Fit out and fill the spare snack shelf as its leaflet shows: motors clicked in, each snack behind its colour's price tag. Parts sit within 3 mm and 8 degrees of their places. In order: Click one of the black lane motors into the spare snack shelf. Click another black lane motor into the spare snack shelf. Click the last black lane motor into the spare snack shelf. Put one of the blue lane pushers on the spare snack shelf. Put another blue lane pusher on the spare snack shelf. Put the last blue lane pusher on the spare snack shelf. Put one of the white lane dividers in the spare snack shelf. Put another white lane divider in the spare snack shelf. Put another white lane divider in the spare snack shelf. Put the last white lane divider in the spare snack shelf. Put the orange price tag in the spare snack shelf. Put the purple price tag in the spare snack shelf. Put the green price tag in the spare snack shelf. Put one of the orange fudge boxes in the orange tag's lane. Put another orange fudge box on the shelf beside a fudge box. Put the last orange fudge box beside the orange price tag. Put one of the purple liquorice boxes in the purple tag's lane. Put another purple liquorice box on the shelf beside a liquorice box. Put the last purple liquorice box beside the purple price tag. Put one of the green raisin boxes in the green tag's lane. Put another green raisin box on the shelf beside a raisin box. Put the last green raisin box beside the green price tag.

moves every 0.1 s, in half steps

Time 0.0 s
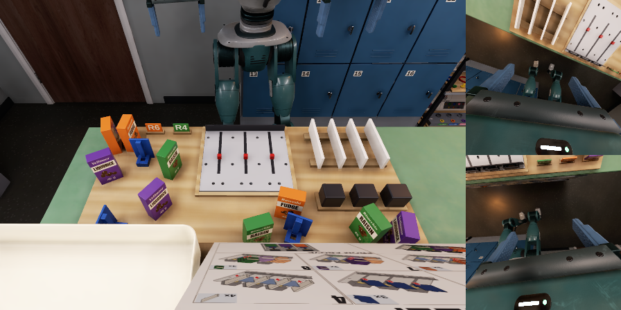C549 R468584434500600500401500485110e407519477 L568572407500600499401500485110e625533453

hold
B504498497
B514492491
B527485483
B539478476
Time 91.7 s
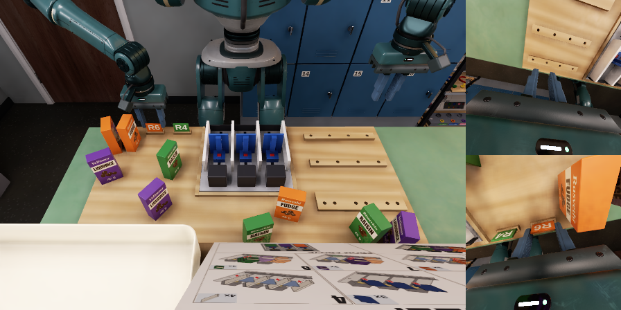C549 R444637399501600500400501501045e384555435 L593602384500600500400500500021e639551442

R500488500
R500464500
R514440500
R538420500e509466485
R568424500e528460454
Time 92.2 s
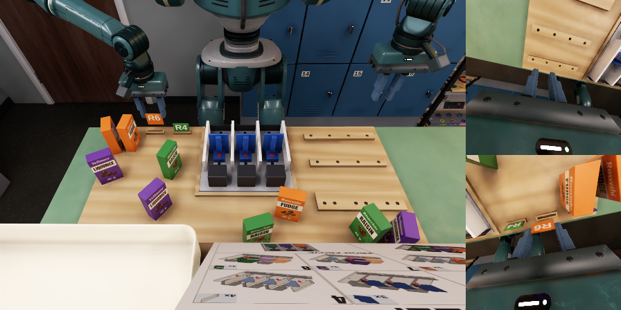C549 R447625399501600500400501501045e384551435 L593602384500600500400500500021e639551442

R597448500500500500500e554464421 Le498492501
R616470500e574470404
R623480500e592472402
R623486500e600480411
R621494501e606488421
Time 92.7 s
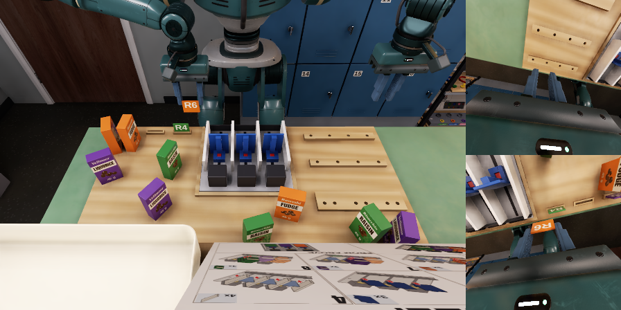C549 R477616399500600500400500501045e406543411 L593602384500600500400500500021e639550443

R624498502e616494429
R626500501e621498440
R624502502e618500454
R624502502
R621508501
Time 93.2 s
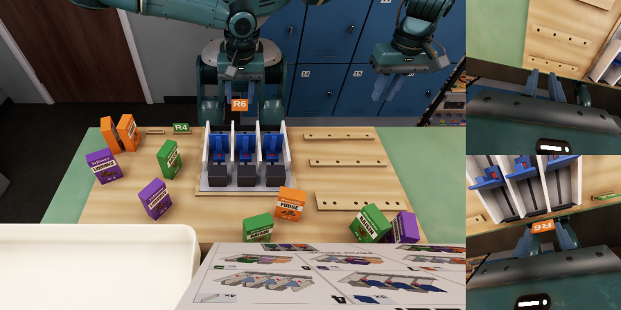C549 R510616400500600500400500501045e438542396 L593602384500600500400500500021e639550443

R614518501
R587532499
R547548499
R513546499
R499524498
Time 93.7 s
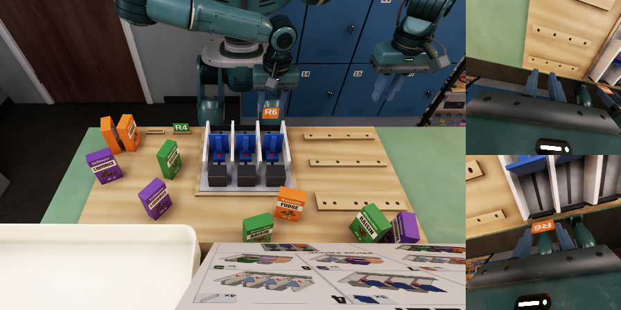C549 R529625400500600500400500501045e458549394 L593602384500600500400500500021e639550443

R499506498
R499502498
hold
hold
hold
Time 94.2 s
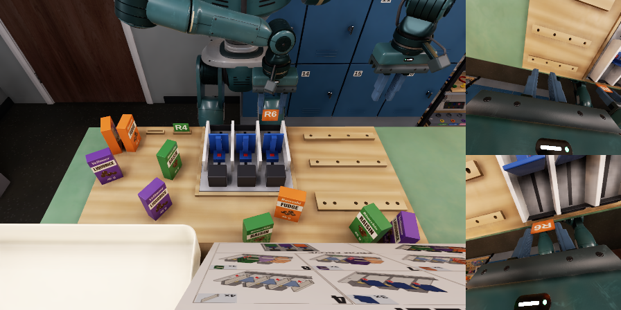C549 R529626400500600500400500501045e457550394 L593602384500600500400500500021e639550443

R499508498501500490500
R497518495500500481500
R494520494500500481500
R495516496500500486500
R496510498
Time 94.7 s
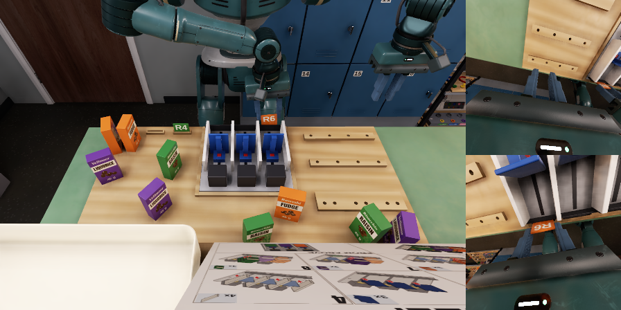C549 R528630399513599500401513501045e450553394 L593602384500600500400500500021e639550443

R495504496
R498504497500500507500
R501506497501500516500
R502512499498500520500
R502516499499500517500
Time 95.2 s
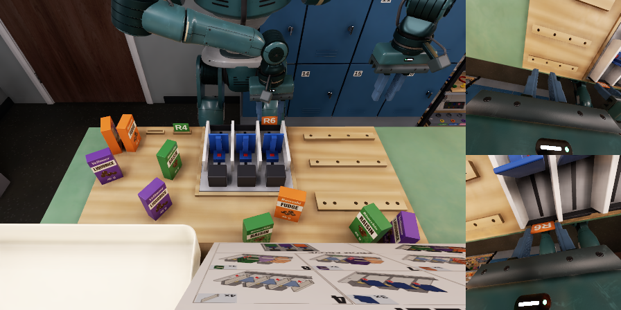C549 R528632399504600501400504501045e454553394 L593602384500600500400500500021e639550443

R502516499500500512500
R500516500
R500512500
R500508500
hold
hold
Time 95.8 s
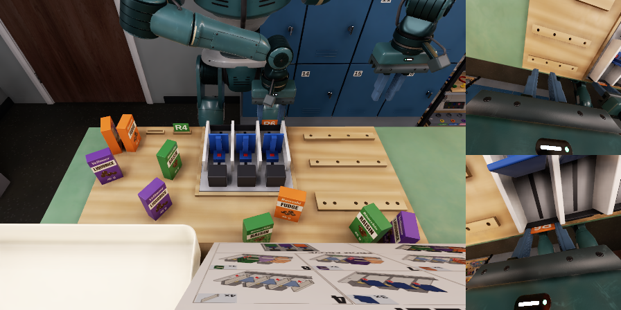C549 R529634399500600501400500501045e458555394 L593602384500600500400500500021e639550443

R500504500500500500510
R500502500500500500509
hold
R501498502
hold
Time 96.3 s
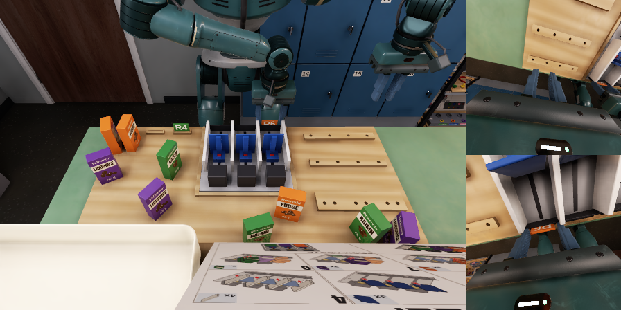C549 R529635399500600501400500501054e458555394 L593602384500600500400500500021e639550443

hold
R500494500
R500474500
R500448500
R500418500e493450504
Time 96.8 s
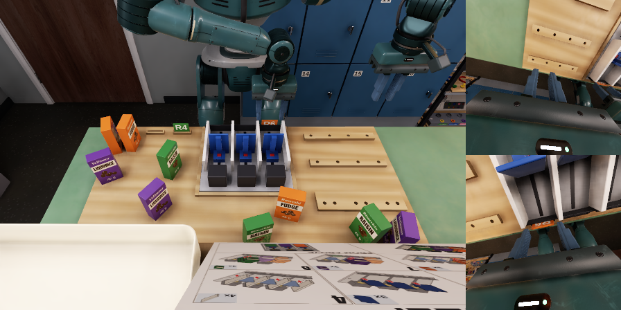C549 R529629399500600501400500501054e457552394 L593602384500600500400500500021e639550443

R500402500e493440507
R500412500
R500438500
R500468500
hold
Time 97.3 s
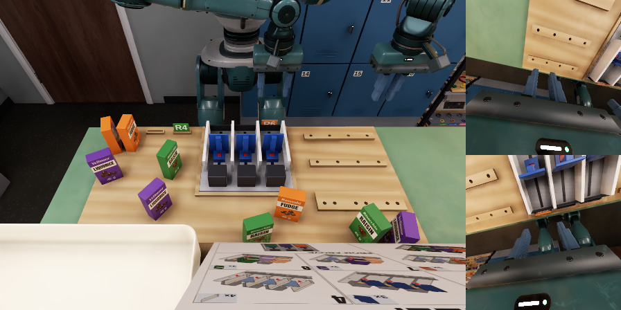C549 R529610399500600501400500501054e455541395 L593602384500600500400500500021e639550443

hold
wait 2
B500500499
B501501489
B502502472
B504503455
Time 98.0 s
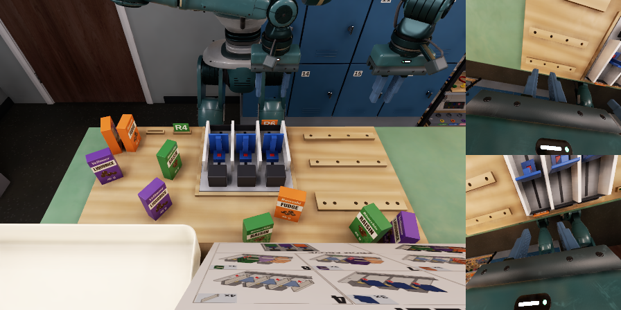C549 R526610398500600501400500505054e453541397 L590602380500600499400500504021e638550438

R499500498 B505503446
B505503446
B504503454
B503502470
hold
